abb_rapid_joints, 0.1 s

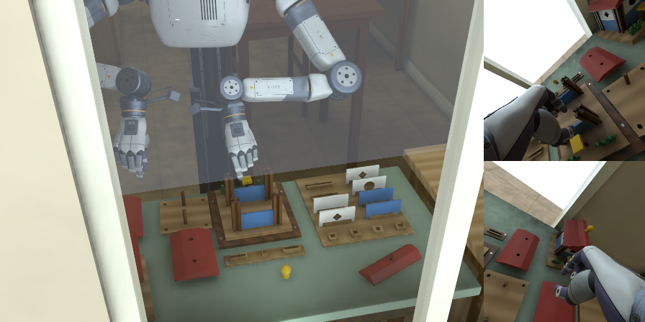R joints 68 38 -87 111 34 -77 78, 547 -108 200, 0 0 -100, 100 0 0, 11, tips 15 28 125, 15 65 125, 6 43 74, -10 40 66, -21 39 59. L joints 34 36 -72 122 2 -97 83, 440 127 120, 5 8 -100, -97 -22 -7, 17, tips 16 -24 124, 15 -69 125, 6 -44 75, -10 -40 66, -21 -39 59. Torso joints 831. Base. Camera 1729 257 1066, -81 -8 -57, -6 100 -4
T_ROB_R: MoveAbsJ [68.2,38.5,-86.6,110.8,34.3,-76.8,78.0], vmax, fine, tool0;
T_ROB_R: g_MoveTo 11.2;
T_ROB_R: Set_thumb [15.4,28.1,124.6];
T_ROB_R: Set_index [15.1,65.1,125.4];
T_ROB_R: Set_middle [6.4,43.4,73.7];
T_ROB_R: Set_ring [-9.6,40.1,65.8];
T_ROB_R: Set_little [-21.1,38.5,59.4];
T_ROB_L: MoveAbsJ [33.6,35.8,-72.0,121.9,1.7,-97.1,82.7], vmax, fine, tool0;
T_ROB_L: g_MoveTo 17.0;
T_ROB_L: Set_thumb [15.6,-24.5,124.3];
T_ROB_L: Set_index [15.4,-68.9,125.2];
T_ROB_L: Set_middle [6.5,-44.0,74.7];
T_ROB_L: Set_ring [-9.7,-40.3,66.2];
T_ROB_L: Set_little [-21.2,-39.0,59.5];
Set_torso [831.3];
Set_base [0.0,0.0,0.0];

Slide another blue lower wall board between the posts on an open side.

T_ROB_R: MoveAbsJ [68.2,38.4,-86.6,110.9,34.3,-76.9,78.0], vmax, fine, tool0;
T_ROB_R: g_MoveTo 11.0;
T_ROB_R: Set_thumb [15.3,28.2,124.6];
T_ROB_R: Set_index [15.3,64.9,125.4];
T_ROB_R: Set_middle [6.3,43.5,73.4];
T_ROB_R: Set_ring [-9.6,40.1,65.9];
T_ROB_R: Set_little [-20.6,38.6,58.6];
T_ROB_L: MoveAbsJ [35.8,38.8,-67.8,127.4,7.1,-100.5,80.1], vmax, fine, tool0;
T_ROB_L: g_MoveTo 16.9;
T_ROB_L: Set_thumb [16.0,-24.6,124.3];
T_ROB_L: Set_index [15.2,-68.8,125.8];
T_ROB_L: Set_middle [6.5,-44.0,74.8];
T_ROB_L: Set_ring [-9.8,-40.3,66.8];
T_ROB_L: Set_little [-20.6,-39.0,59.4];
